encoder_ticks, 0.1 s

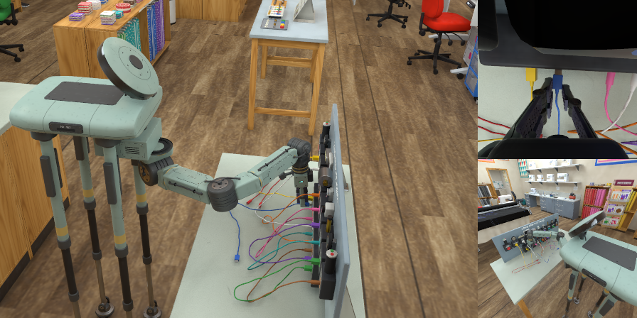R joints 40 98 -80 91 92 -94 48, 803 53 85, 15 1 -99, 5 -100 0, 16. Torso joints 583. Base. Camera 730 -1613 1259, -10 85 -52, 99 13 3
2508,3165,1143,3079,3091,974,2593,16,583,0,0,2048

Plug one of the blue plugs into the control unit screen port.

2503,3164,1142,3066,3089,974,2580,0,583,0,0,2048
